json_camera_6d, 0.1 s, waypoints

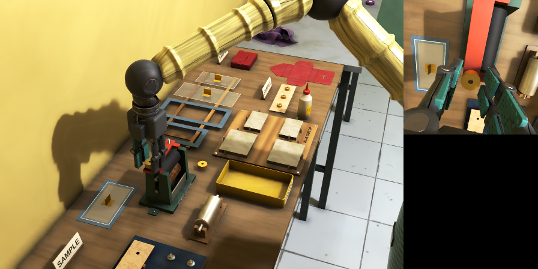R -130 64 1276, 0 82 57, 88 28 -39, 36. Camera 931, 0 -82 -58
{"arm": {"position": [-0.130, 0.064, 1.276], "rotation": [0.483, -0.501, 0.718, 0.876, 0.281, -0.393], "gripper": 0.036}}

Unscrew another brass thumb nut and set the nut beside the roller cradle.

{"arm": {"position": [-0.130, 0.065, 1.277], "rotation": [0.480, -0.502, 0.719, 0.877, 0.278, -0.392], "gripper": 0.017}}
